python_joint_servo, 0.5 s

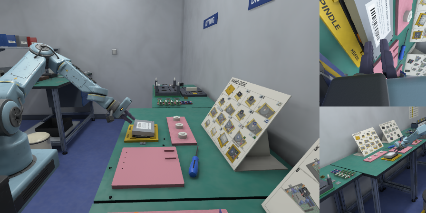R joints -10 62 -69 132 -35 -25 24, 351 -382 894, 1 -74 -67, 0 -67 74, 12. Torso joints 505. Base. Camera -508 -496 1219, 96 -3 -29, -3 -100 0
arm.servo_j([-0.175, 1.091, -1.210, 2.301, -0.614, -0.432, 0.415])
arm.gripper.move(0.012)
torso.move(0.505)
base.move(0.000, 0.000, 0.000)

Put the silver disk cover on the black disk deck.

arm.servo_j([-0.091, 1.021, -1.144, 2.244, -0.715, -0.379, 0.415])
